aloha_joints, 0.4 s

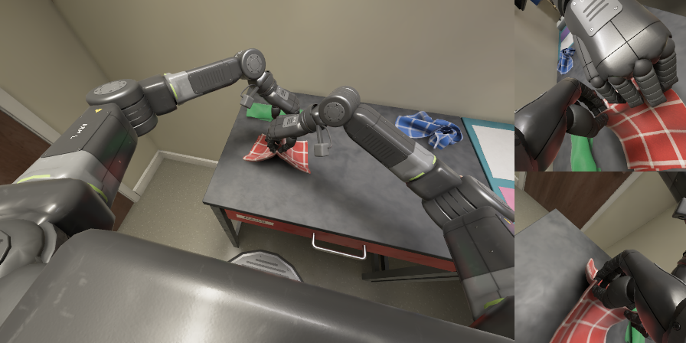R joints 60 22 -64 97 75 -66 -29, 437 41 938, 10 5 -99, 0 100 5, 0, tips 16 42 122, 21 58 126, 4 56 125, -12 53 122, -28 53 109. L joints 76 27 -80 73 105 -59 -54, 537 41 938, 7 -5 -100, -1 100 -5, 0, tips 17 -42 122, 21 -57 125, 4 -57 125, -13 -52 122, -28 -55 109. Torso joints 334. Base. Head 14 58. Camera 68 17 1410, 50 13 -86, 24 -97 0
[1.321, 0.470, -1.390, 1.269, 1.828, -1.037, -0.951, 0.00, 0.017, -0.042, 0.122, 0.021, -0.057, 0.125, 0.004, -0.057, 0.125, -0.013, -0.052, 0.122, -0.028, -0.055, 0.109, 1.041, 0.391, -1.114, 1.688, 1.312, -1.159, -0.508, 0.00, 0.016, 0.042, 0.122, 0.021, 0.058, 0.126, 0.004, 0.056, 0.125, -0.012, 0.053, 0.122, -0.028, 0.053, 0.109, 0.334, 0.000, 0.000, 0.000, 0.238, 1.009]

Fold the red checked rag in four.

[1.400, 0.478, -1.388, 1.296, 1.859, -1.083, -0.898, 0.00, 0.018, -0.054, 0.117, 0.020, -0.048, 0.122, 0.005, -0.054, 0.123, -0.013, -0.052, 0.122, -0.028, -0.055, 0.109, 1.111, 0.387, -1.078, 1.718, 1.357, -1.228, -0.456, 0.00, 0.017, 0.055, 0.117, 0.021, 0.047, 0.121, 0.004, 0.051, 0.123, -0.012, 0.052, 0.122, -0.028, 0.053, 0.109, 0.333, 0.000, 0.000, 0.000, 0.238, 1.009]
